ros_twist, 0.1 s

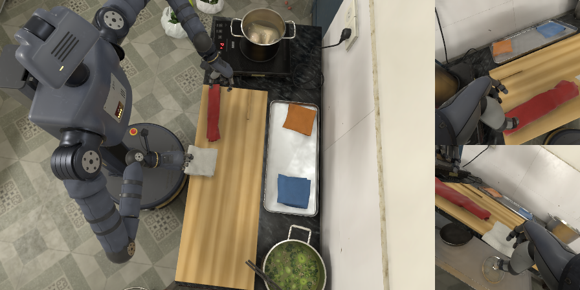R 316 -84 790, 31 18 -93, 94 6 32, 29, tips 15 17 124, 15 78 126, 6 43 74, -10 41 66, -21 39 59. L 439 227 848, -13 -34 -93, -99 1 13, 39, tips 15 -10 124, 15 -84 125, 6 -44 74, -10 -40 66, -21 -39 60. Base. Camera 473 -404 2007, -2 31 -95, 100 9 1

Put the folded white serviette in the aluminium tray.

right_twist: {linear: {x: -0.018, y: 0.002, z: -0.014}, angular: {x: -0.03, y: -0.63, z: 0.00}}
right_gripper: {position: 0.029}
right_thumb: {thumb_x: 0.000, thumb_y: 0.000, thumb_z: 0.000}
right_index: {index_x: 0.000, index_y: 0.000, index_z: 0.000}
right_middle: {middle_x: 0.000, middle_y: 0.000, middle_z: 0.000}
right_ring: {ring_x: 0.000, ring_y: 0.000, ring_z: 0.000}
right_little: {little_x: 0.000, little_y: 0.000, little_z: 0.000}
left_twist: {linear: {x: 0.000, y: 0.000, z: 0.000}, angular: {x: 0.00, y: 0.00, z: 0.00}}
left_gripper: {position: 0.039}
left_thumb: {thumb_x: 0.000, thumb_y: 0.000, thumb_z: 0.000}
left_index: {index_x: 0.000, index_y: 0.000, index_z: 0.000}
left_middle: {middle_x: 0.000, middle_y: 0.000, middle_z: 0.000}
left_ring: {ring_x: 0.000, ring_y: 0.000, ring_z: 0.000}
left_little: {little_x: 0.000, little_y: 0.000, little_z: 0.000}
cmd_vel: {linear: {x: 0.000, y: 0.000}, angular: {z: 0.00}}
